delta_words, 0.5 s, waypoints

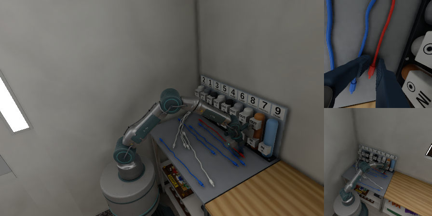R 381 853 883, 28 95 10, 90 -30 32, 20. Base. Camera 867, -6 48 88, 99 13 0

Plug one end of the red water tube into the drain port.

R left 1 down 6 near 1 tipaway 0 close 10 B500500500
